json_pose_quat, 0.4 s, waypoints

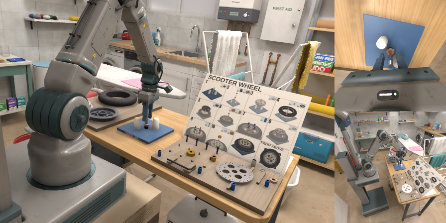R 541 66 67, -1 0 -100, -99 -16 1, 33. Base. Camera -304 -491 482, 82 45 -35, 51 -85 10
{"arm": {"position": [0.541, 0.066, 0.067], "rotation": [0.001, 0.763, -0.646, -0.003], "gripper": 0.033}, "base": [0.000, 0.000, 0.000]}

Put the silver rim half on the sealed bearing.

{"arm": {"position": [0.539, 0.084, 0.137], "rotation": [0.002, 0.763, -0.647, -0.004], "gripper": 0.070}}
